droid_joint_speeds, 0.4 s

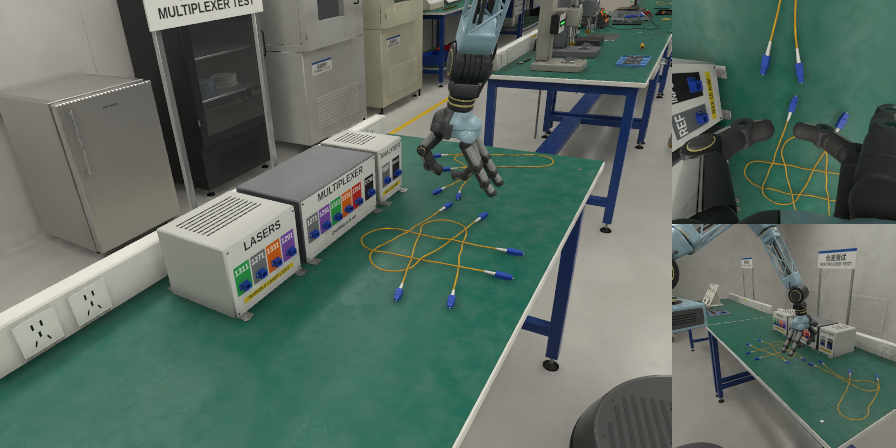R joints -6 51 -29 114 66 21 119, 664 -197 89, 15 -8 -99, -96 21 -16, 22, tips 0 -24 158, 30 120 161, 0 21 160, -30 120 161. Torso joints 609. Camera 516 1005 585, 31 -83 -46, -95 -32 -7

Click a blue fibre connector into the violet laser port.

[-0.37, 0.41, -0.47, -0.32, -0.31, 0.69, 1.08, 0.85, 0.000, 0.000, 0.000, 0.000, -0.002, 0.002, 0.000, 0.000, 0.000, 0.000, -0.002, 0.000, 0.002]
